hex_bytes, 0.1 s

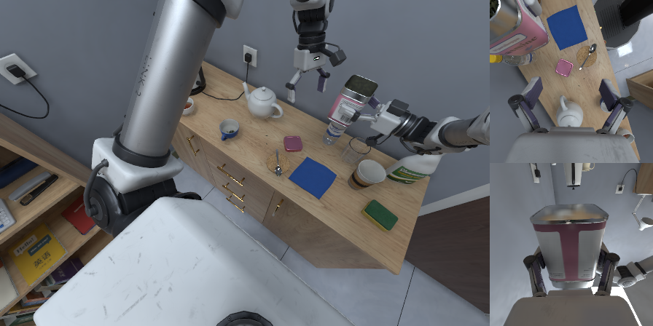R 302 366 419, -77 1 64, -64 0 -77, 73. L 189 381 456, 14 95 -28, -91 1 -42, 96. Camera 673, 0 87 50, 100 0 0

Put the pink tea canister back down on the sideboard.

8008008008008008006018C077976685282C748006
